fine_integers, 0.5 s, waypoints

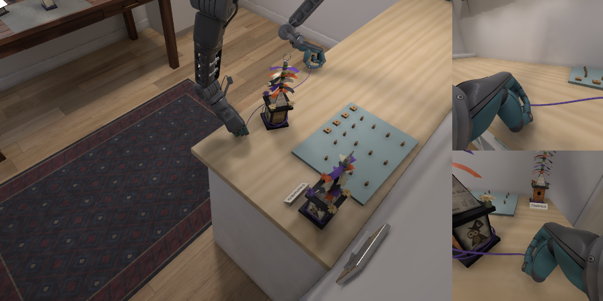R 139 -375 810, 15 42 -89, 95 -30 1, 0, tips 18 39 106, 20 49 107, 7 45 63, -11 43 56. L 111 134 820, 58 -26 -77, -66 -71 -25, 0, tips 17 -39 105, 20 -48 107, 7 -45 63, -10 -43 56. Base. Camera 608 -936 1612, -44 44 -79, 70 72 1
13927,-37503,80959,-22795,-16689,-5480,0,1779,3910,10591,1956,4880,10718,682,4489,6306,-1076,4272,5573,11122,13416,81961,26968,-11962,10553,0,1683,-3886,10542,1976,-4819,10652,669,-4464,6271,-1008,-4302,5589,0,0,0

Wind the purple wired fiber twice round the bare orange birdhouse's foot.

9327,-36749,81711,-21475,-14194,-4623,0,1888,4705,10181,2153,4086,10127,679,4496,6307,-1079,4274,5566,6795,13234,81332,26367,-11227,9078,0,1828,-4650,10133,2119,-4122,10201,667,-4468,6266,-1007,-4310,5591,2,-10,0
